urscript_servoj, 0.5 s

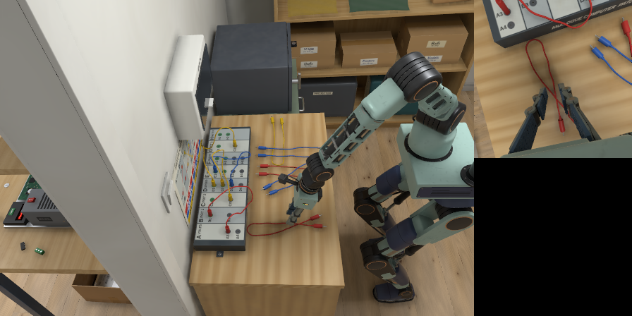R joints -47 36 -22 118 14 15 18, 486 192 823, 29 -2 -96, -3 -100 1, 28. Torso joints 329. Base. Camera 506 942 2005, 12 -65 -75, -99 -7 -10
servoj([-0.8128, 0.6283, -0.3883, 2.0576, 0.2491, 0.2558, 0.3183])
rq_move(203)
set_torso([0.329])
set_base([0.000, 0.000, 0.0000])

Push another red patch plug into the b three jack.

servoj([-0.7044, 0.7354, -0.3347, 1.7296, 0.1672, 0.8855, 0.1734])
set_base([0.000, 0.000, 0.0001])
